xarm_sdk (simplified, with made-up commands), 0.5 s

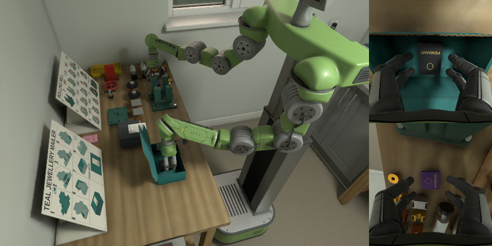R 437 -637 913, -1 6 -100, 98 18 0, 65, tips 18 -41 147, 18 40 146, -18 40 146, -18 -40 146. L 500 12 901, 0 0 -100, 2 100 0, 70, tips 18 43 146, 18 -43 146, -18 -43 146, -18 43 146. Base. Camera 644 689 1893, -21 -66 -72, -96 27 4
right.set_servo_cartesian([437.2, -637.3, 912.6, -179.8, -3.5, 100.4])
right.set_gripper_position(437)
right.move_thumb(18.1, -40.8, 146.7)
right.move_index(18.4, 40.1, 146.4)
right.move_middle(-18.4, 40.5, 146.4)
right.move_ring(-18.4, -40.0, 146.2)
left.set_servo_cartesian([500.1, 12.0, 901.0, 180.0, 0.0, 178.8])
left.set_gripper_position(472)
left.move_thumb(18.1, 43.0, 146.2)
left.move_index(18.4, -43.1, 146.4)
left.move_middle(-18.4, -43.2, 146.1)
left.move_ring(-18.4, 43.2, 146.4)
base.move(0.0, 0.0, 0.0)

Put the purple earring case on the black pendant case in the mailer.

right.set_servo_cartesian([437.3, -641.2, 875.5, -179.9, -3.2, 100.4])
right.set_gripper_position(270)
right.move_thumb(18.1, -27.0, 146.8)
right.move_index(18.4, 26.7, 146.4)
right.move_middle(-18.4, 27.1, 146.3)
right.move_ring(-18.4, -26.6, 146.2)
left.set_servo_cartesian([496.2, 68.1, 978.7, 181.4, 3.5, 178.8])
left.set_gripper_position(304)
left.move_thumb(18.1, 29.2, 146.2)
left.move_index(18.4, -29.6, 146.4)
left.move_middle(-18.4, -29.8, 146.1)
left.move_ring(-18.4, 29.7, 146.4)
base.move(-0.1, 0.2, 0.0)
